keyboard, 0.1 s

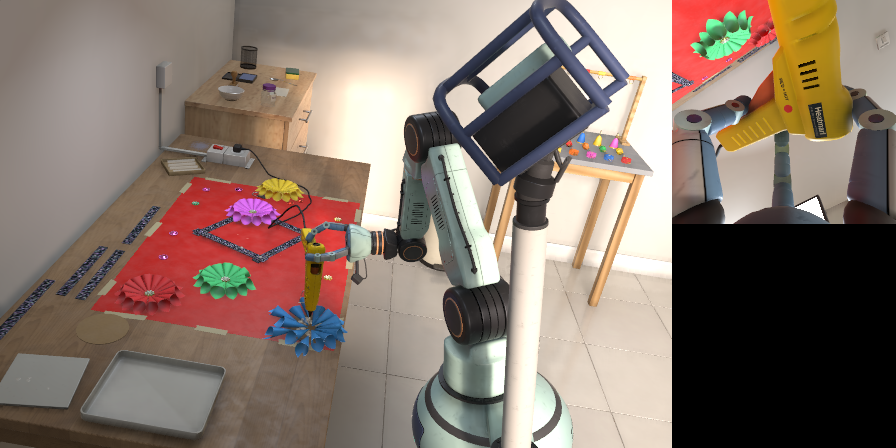R 37 793 1436, -99 10 -7, -5 -87 -49, 68, tips 0 -48 146, 58 33 148, -11 3 144. Base. Camera 1722, 6 45 89, 99 -13 0

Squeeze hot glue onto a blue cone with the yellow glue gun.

> x15 thumb -1 -3 1 index 6 2 0 middle -3 3 4
